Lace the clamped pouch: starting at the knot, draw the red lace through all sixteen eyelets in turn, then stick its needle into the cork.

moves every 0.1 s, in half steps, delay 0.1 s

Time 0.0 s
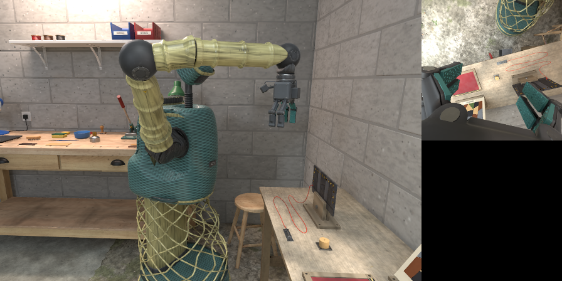C512 R564536483500600500557500582112e447484455

hold
R500494500
R500480500e500482500
R501464502e500464500
R502452504e501454502
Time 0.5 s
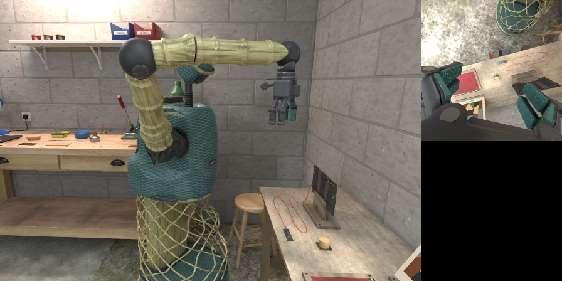C512 R564531483500600500557500582112e447480455

R501450502e499456503
R500454500e499458503
R500464500e500462500
R501478502e500468496
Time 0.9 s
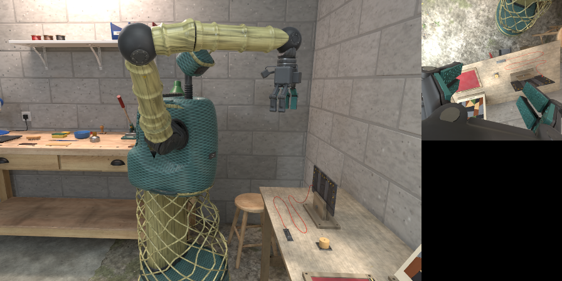C512 R564522483500600500557500582112e447471456

hold
R500500500
hold
hold
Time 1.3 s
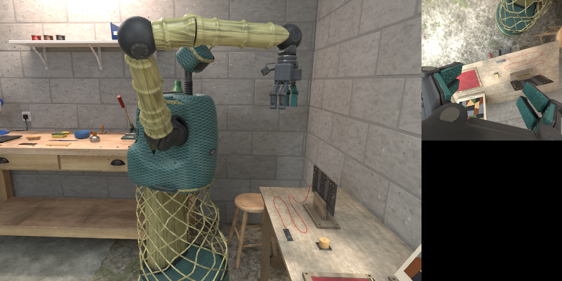C512 R564521483500600500557500582112e447469455

hold
B500500503
B498500512
B496500525
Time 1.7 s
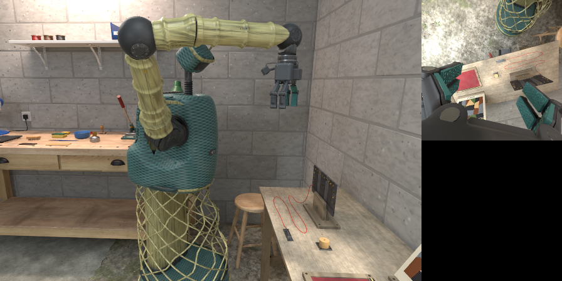C512 R565521484500600500556499583112e449469455

R503498505 B494500539
B491500551
B490499560
B489499567
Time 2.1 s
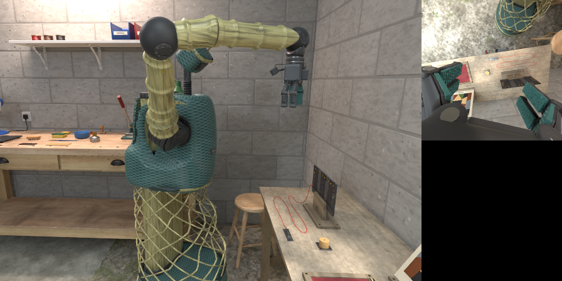C512 R579521504500600500543500590112e468469457

R502500504 B488499571
R502500504 B488499573
B489499571
B489499566
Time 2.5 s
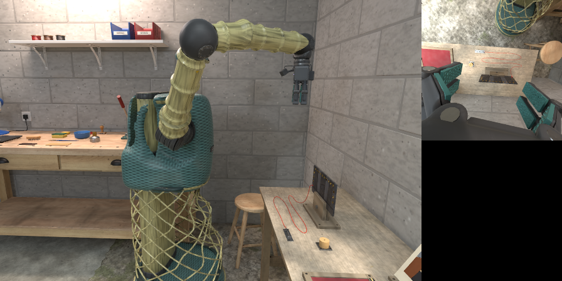C512 R594521535500600500522500597112e497469465

B490499558
R497498499 B492500548
B494500537
R499500498 B496500524
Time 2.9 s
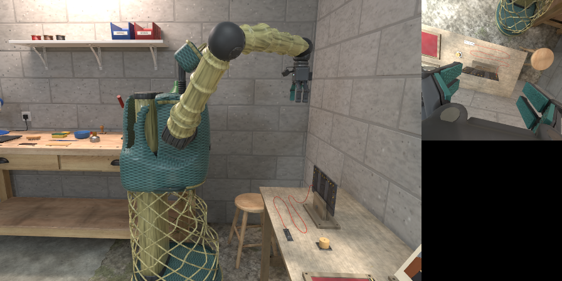C512 R600521558500600500507500600112e514469474

R498500496 B499500510
hold
hold
hold
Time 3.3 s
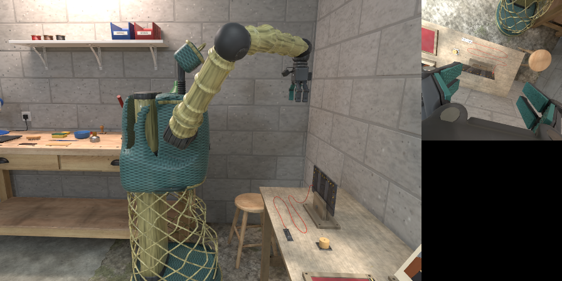C512 R601521560500600500506500600112e516469475

hold
hold
hold
R497516495500492500460
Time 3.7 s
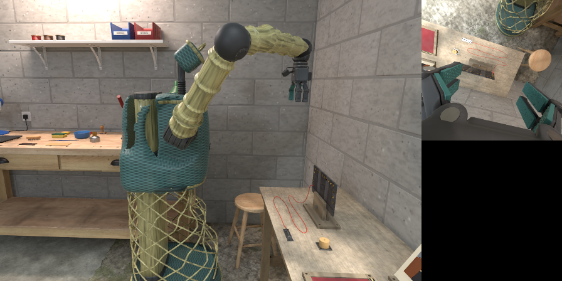C512 R601521560500600500506500600112e516469475

R493536486500484500460
R490560474500474500460
R485580465500462500460e501554448
R482600458500454500460e502570437
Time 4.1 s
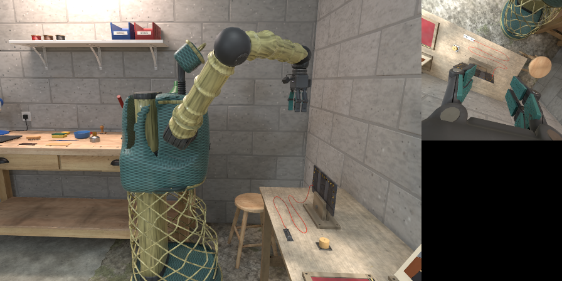C512 R599533554500600500485500599057e516477467

R480614450500448500461e497576435
R479622448500444500500e493580435
R478624446500442500500e492584437
R479624448500442500500e487584442
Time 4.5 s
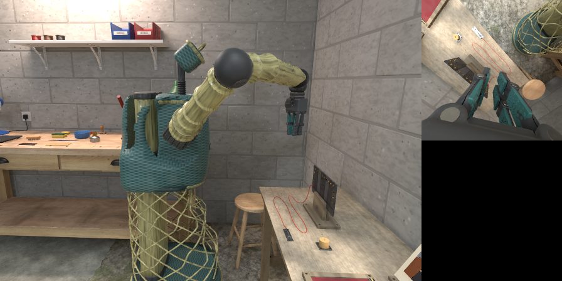C512 R594560543500600500446500584018e515494452

R477624449500442500500e484584445
R476624447500442500500e480584450
R478624446500444500500e475580454
R477624449499444498500e474576459
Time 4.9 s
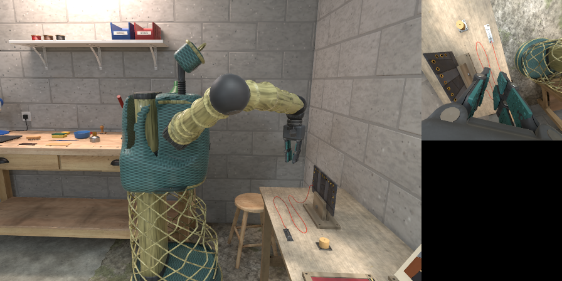C512 R589589531499600500415499552018e511513441

R480622450499446498500e473574462
R481618452500450500500e473568467
R480612454500456500500e473562473
R483602460499468498500e476552478
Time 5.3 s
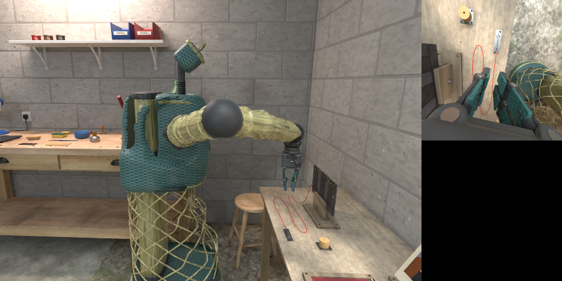C512 R585616519499600501401499516018e505528434

R486590467499480498500e484542486
R490576474499490498500e492530493
R492560479499496498500e492524493
R494542487e496518495
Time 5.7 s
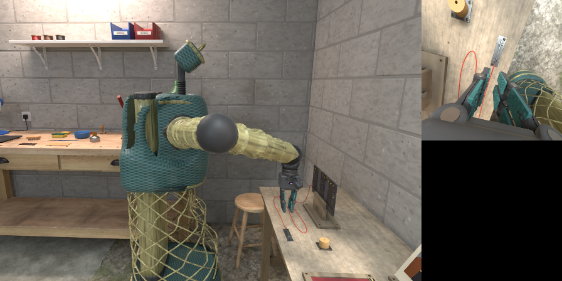C512 R582634513500600500400500506018e503536432

R495526494500500500500e496512495
R498512496
hold
hold
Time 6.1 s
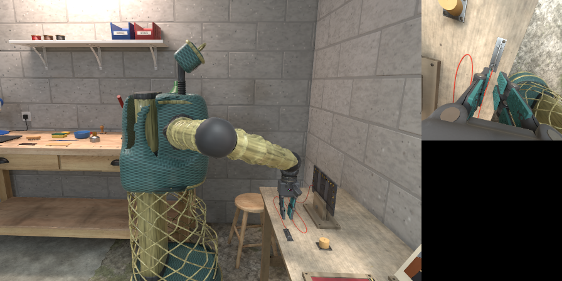C512 R582637511500600500400500506018e503538431

hold
hold
hold
R499498503
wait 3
R500510504
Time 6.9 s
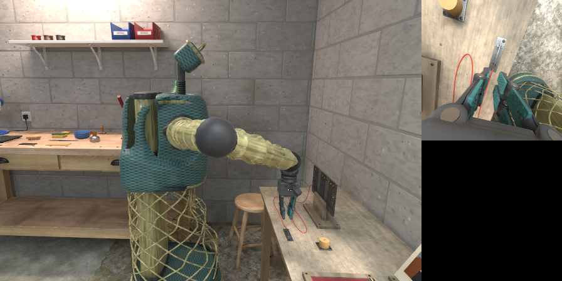C512 R582637512500600500400500506018e503537431

R501522506
R502534508
R500540509
R499538507
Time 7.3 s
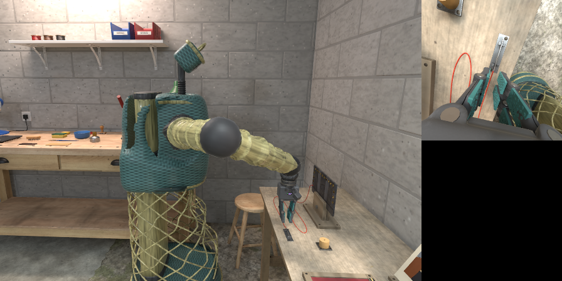C512 R582644513500600500400500506018e507538433

R500532504
R501524502
R501518502
hold
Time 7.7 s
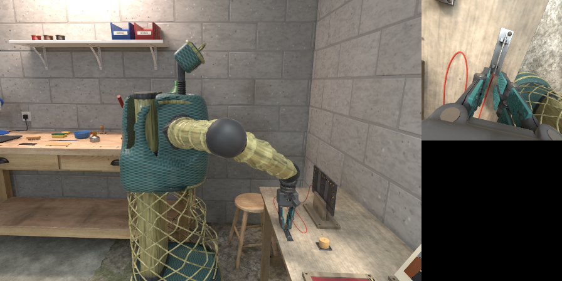C512 R582650514500600500400500506018e510538434

hold
R498498501499498498490
hold
R500500500500500500500
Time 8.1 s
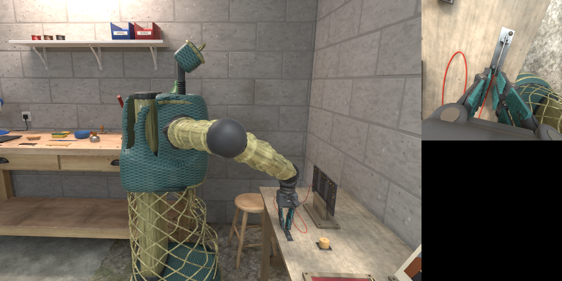C512 R582650514501600500400501505006e510538434

hold
hold
R499498503500500500494
hold
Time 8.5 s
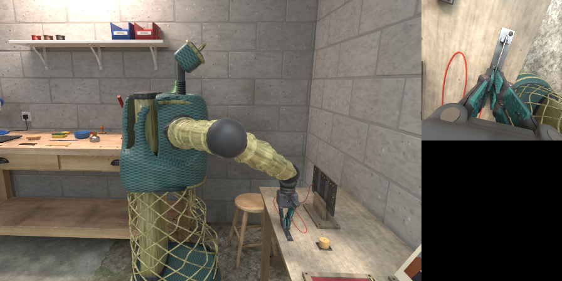C512 R582651514500600500400500505003e510538434

hold
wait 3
R500488500e491504495
R501476502500498500500
R504460505497492499500
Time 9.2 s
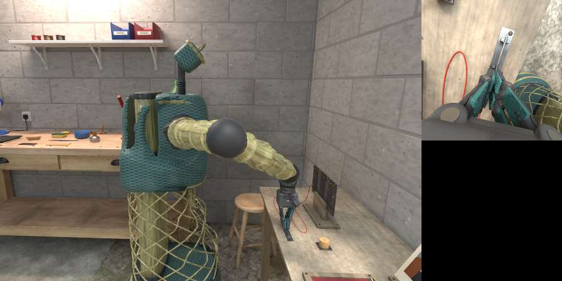C512 R582649514500600500400500505003e509539433

R511444508494482496500
R519432520489464492500
R526424530484448486500e519462515
R533420535480436483500e522456518
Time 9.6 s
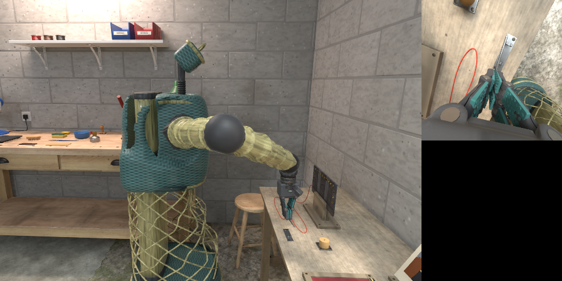C512 R585636517506600495401505484003e510532435

R536420538478428482500e523454520
R539420539478426482500e519454520
R537420540480426481500e508456516
R537418540480424481500e499460512
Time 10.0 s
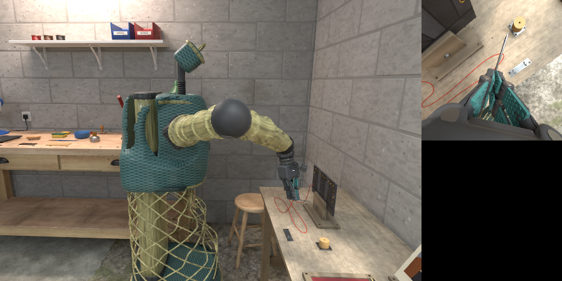C512 R593618525525596487426510434003e514521439

R537418540479426479500e496464511
R536424538480430481500e493470508
R533432535481436485500e490478503
R525448528487450486500
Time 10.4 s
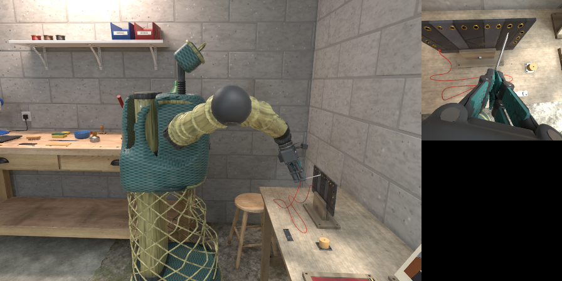C512 R601600533544590492473504404003e513514442

R516464519493468490500
R509482509497484495500
hold
hold
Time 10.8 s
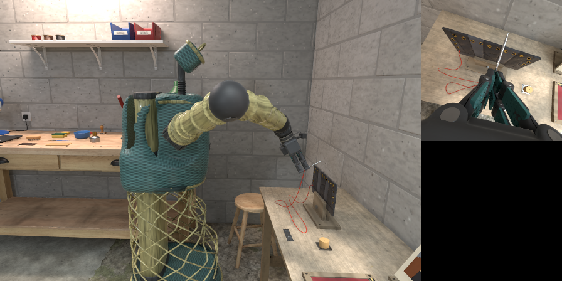C512 R605594537550587497494500400003e512513441

hold
R498500501
hold
hold
R498500501
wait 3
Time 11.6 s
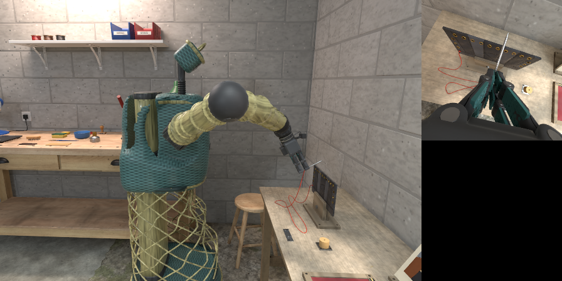C512 R604594537550587497494500400003e511513441

R499510512500500504500
R494520525500500509500
R493534541499500516500
R491546554500500522500e570480544
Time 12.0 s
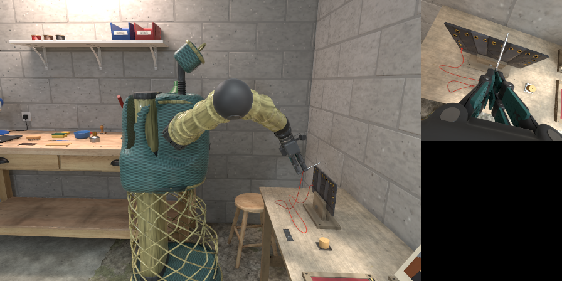C512 R603598542544590497494500400003e518510446

R489556563502500526500
R487560569502500528500
R489558570502500528500e586496563
R494556570502500526500e585510561
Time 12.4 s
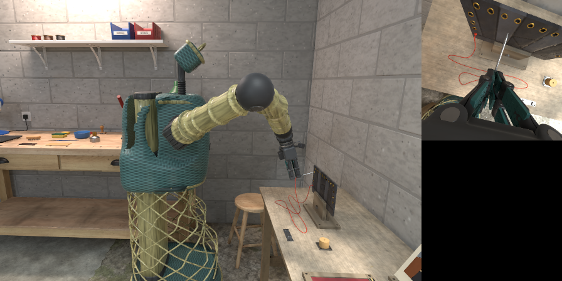C512 R601611556525597498494499400003e537507459

R505550564502500523500
R515540557503500521500
R521528543503500516500
R524516526503498510500
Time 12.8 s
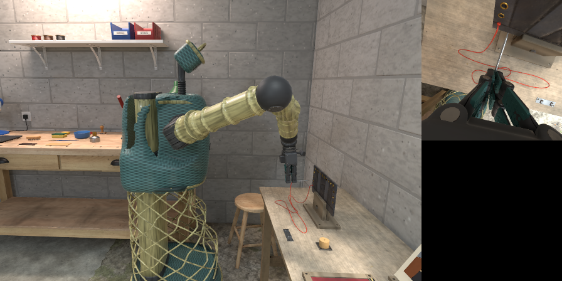C512 R604621569509600499494499400003e553510472

R520506513
R513500505500500500500
R507498501
hold
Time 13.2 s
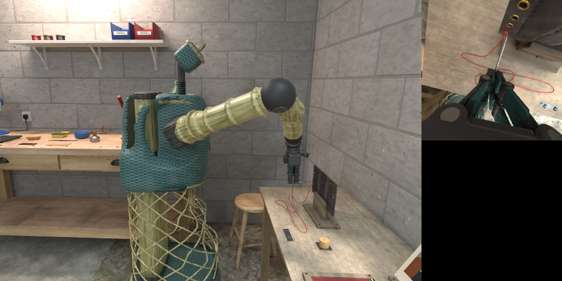C512 R607622570507600499494500400003e555510474

hold
hold
hold
hold
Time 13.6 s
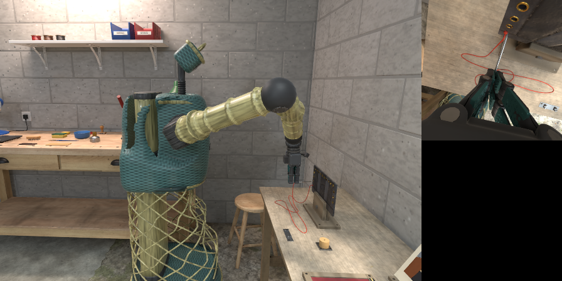C512 R607622570507600499495500400003e555510474

R503500501501500502500
R504500500
R507500501
R511500499
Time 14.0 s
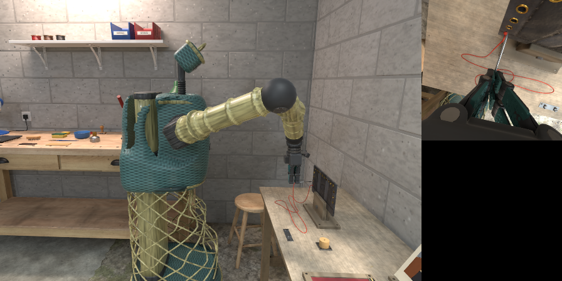C512 R608622570506600500495500400003e556511475

R512500501e504508498
R512500501
R511500499
R511498499
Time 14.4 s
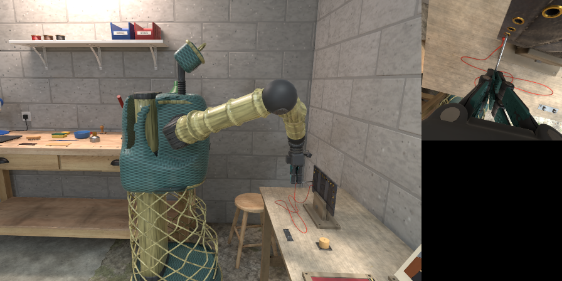C512 R610622570506600500494500400003e556512475

R509498500
hold
hold
hold
R503498501501502502500
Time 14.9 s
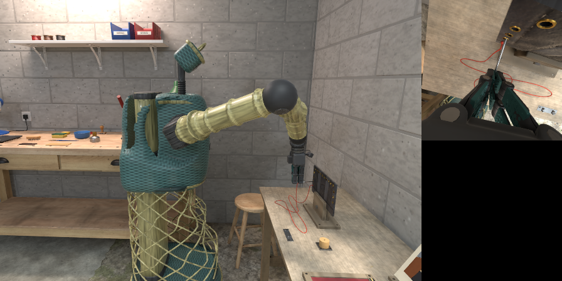C512 R612622570506600500495500400003e557512475

R510498502
R520498499
R529498499
R535496499501500502500
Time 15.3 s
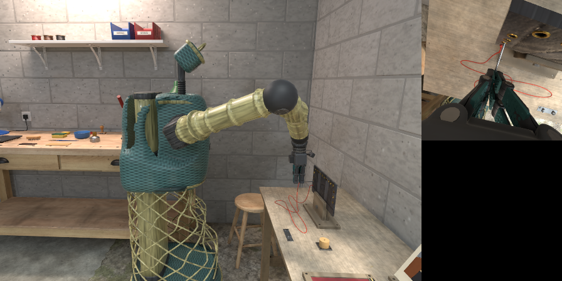C512 R615621570505600500494500400003e558512476

R539496499e512508510
R539496499e513514509
R533498499
R521500498
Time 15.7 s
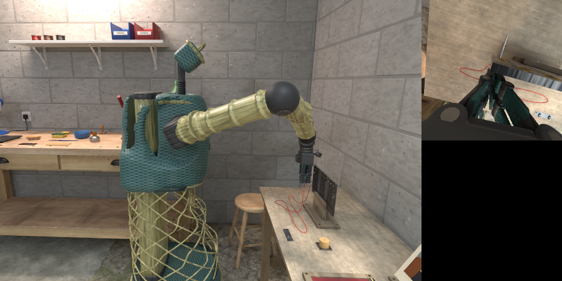C512 R623620570504600500494501400003e560514478

R511498499
hold
R501500502498500501512
hold
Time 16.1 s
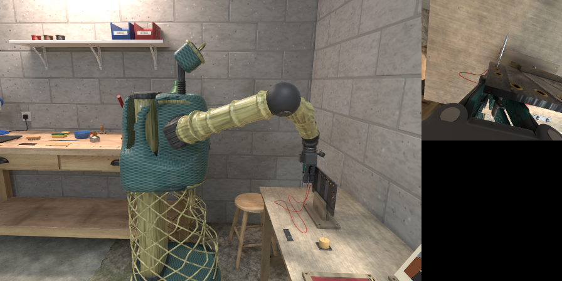C512 R625620569504600500494501400004e561514479

hold
hold
R499494498
R497474499
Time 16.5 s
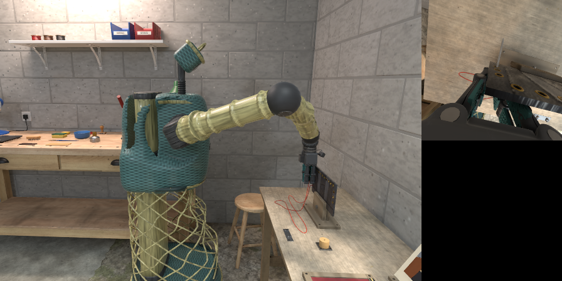C512 R625620569504600500494500400018e561514479

R496450500
R492428502e478472491
R492416502e474470488
R496416500e476468492
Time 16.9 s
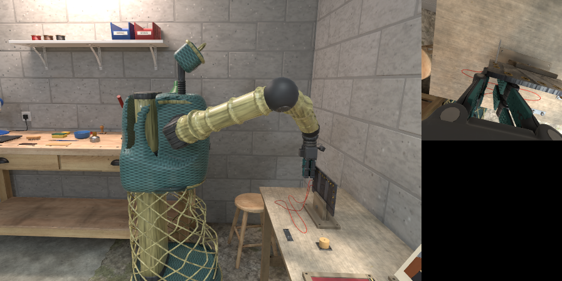C512 R624608569504600500494500400018e556508477

R504422500e481470498
R536446500500500504500e503484514
R570474497499500507500e527504529
R589498496500500509500e543522537
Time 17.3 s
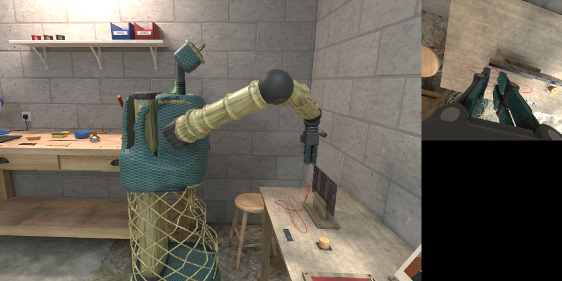C512 R629593569503600500494500400018e557504480

R587512496502500508500
R552532497500500504500
R516552501
R498562501
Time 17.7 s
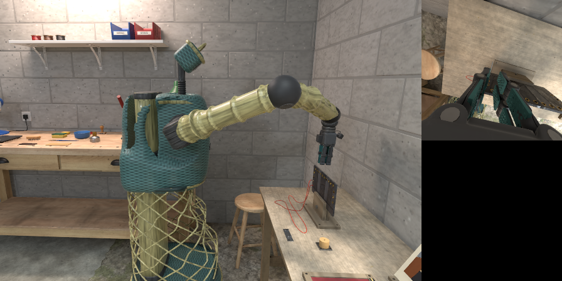C512 R643598568497600500493500400018e564510486

R494564501e512530497
R492568502500500500500
R494564501
R492554502
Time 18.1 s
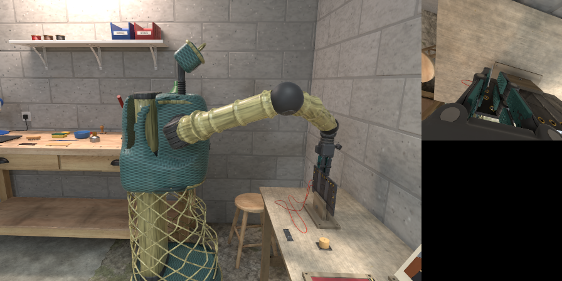C512 R642613568497600500494500400018e567516486

R494542501
R496524500
R498508501
hold
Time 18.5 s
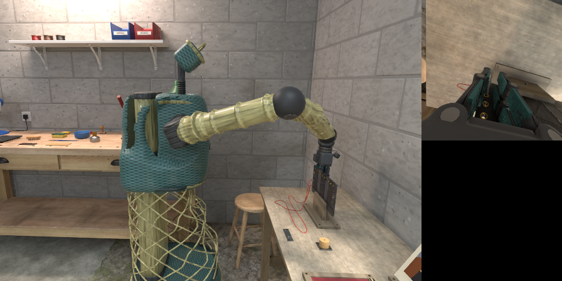C512 R641621568497600500494500400018e568518486

hold
hold
R496498500502500499490
R492498502502498499500e496506491
R492498502
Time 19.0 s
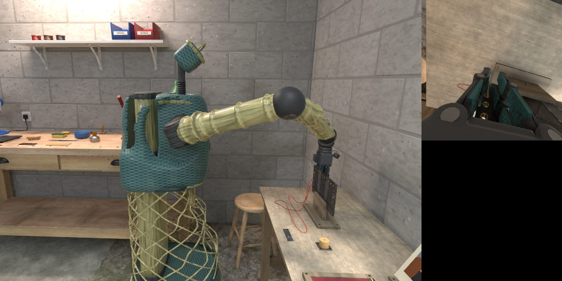C512 R641620568498600501494501400009e567518485

R496500502500500500494
R500498500
hold
hold
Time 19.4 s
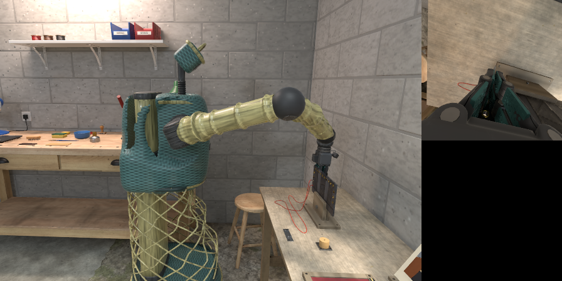C512 R640620569498600501494501400003e567518485

R500500500499500498500
R504500500498500492500
R512500501499500485500
R523500502498500477500
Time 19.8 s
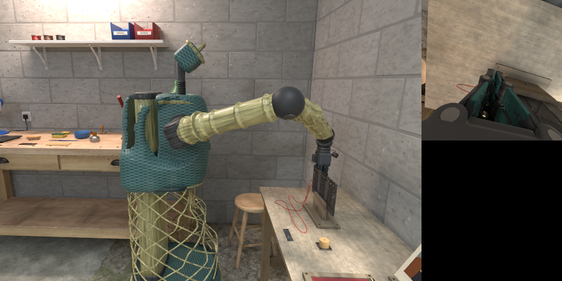C512 R641620568504600500494500400003e566517485

R538500497497506470500
R556490482494532465500e500478513
R567482468491562462500e505466529
R563480460486580467500e515458553
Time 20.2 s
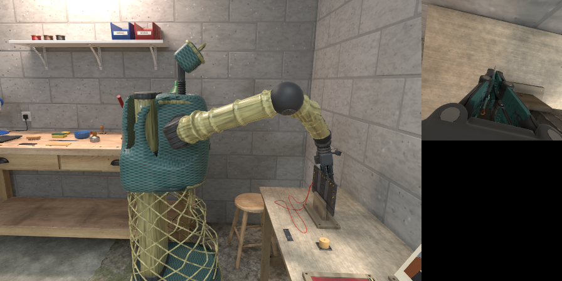C512 R653619564527596491470499405003e566512488

R552480457485590474500e525466570
R542484457484596481500e533480577
R530488456484602486500e539490584
R516490465485604492500e539504581
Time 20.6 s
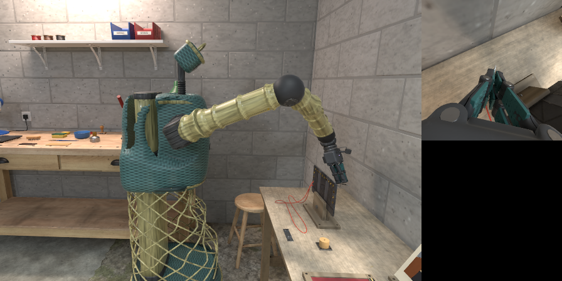C512 R662615555524589461415500448003e572507503

R503490474488606497500e539516575
R491490486491606500500e535526563
R480492501494606501500e529530550
R473494513496606502500e525532537
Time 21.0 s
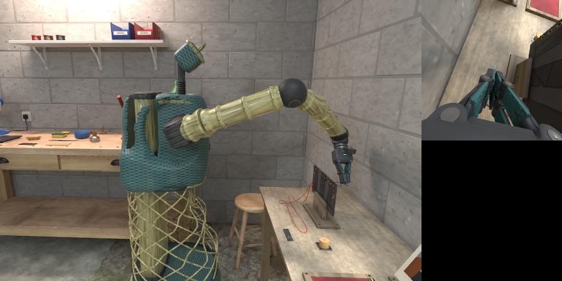C512 R661613551488586451403501525003e580512516

R471492523499606503500e519532522
R472494534501606502500e512530507
R471498545502606499500e506522495
R470500552502602499500e499514480
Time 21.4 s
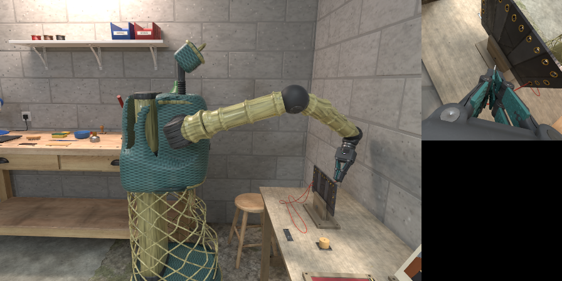C512 R655612559457587474450501587003e582517518

R471500554504594498500e491504469
R471498545504574498500e486496462
R467496527503546501500
R472496516503522501500
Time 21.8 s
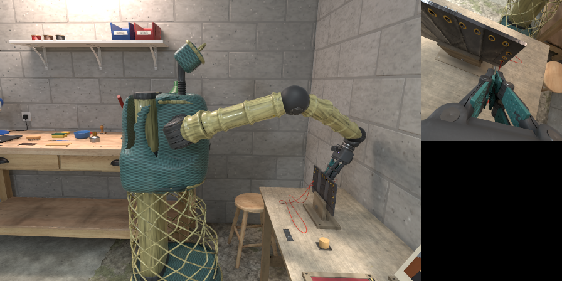C512 R648613568452588501502501600003e580516512

R486496507
hold
hold
hold
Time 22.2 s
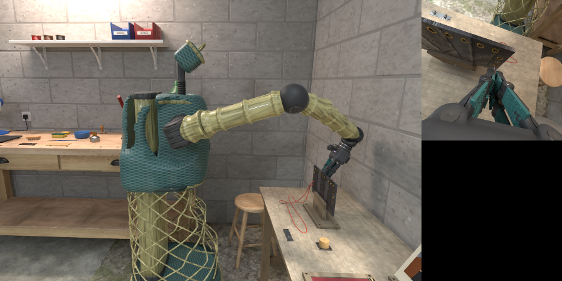C512 R647612568452588503505500600003e579515510

hold
hold
hold
R498500501499502498500
R495500504499502494500
